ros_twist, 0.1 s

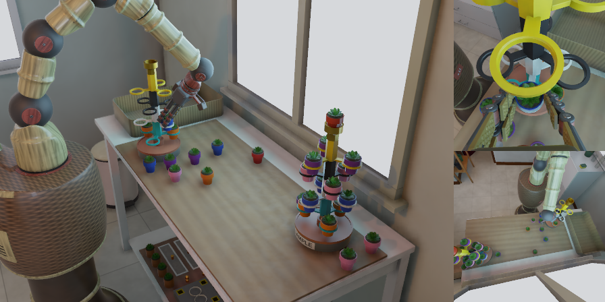R 495 -130 188, -6 59 -80, 99 11 1, 46. Base. Camera -667 -1322 992, 68 53 -50, 61 -79 -2

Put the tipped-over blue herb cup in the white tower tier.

twist: {linear: {x: -0.009, y: -0.002, z: -0.010}, angular: {x: 0.00, y: 0.00, z: 0.00}}
gripper: {position: 0.060}
cmd_vel: {linear: {x: 0.000, y: 0.000}, angular: {z: 0.00}}
